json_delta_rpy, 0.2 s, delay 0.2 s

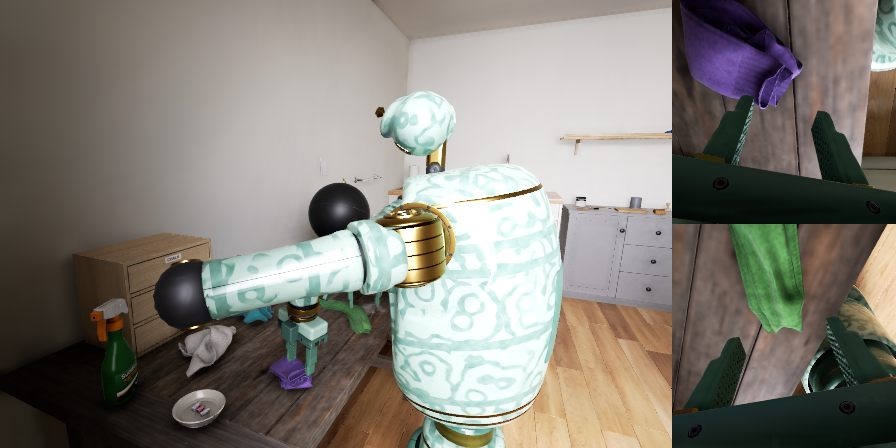R 320 -214 89, -1 -1 -100, -83 -56 2, 70. L 340 130 78, 11 -9 -99, -94 31 -13, 51. Base. Camera -47 774 539, 41 -89 -19, -91 -42 0

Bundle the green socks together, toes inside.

{"left": {"position": {"x": 3.8, "y": -2.8, "z": 6.0}, "rotation": {"roll": 0.0, "pitch": 0.9, "yaw": 8.4}, "grip": 0.53}}
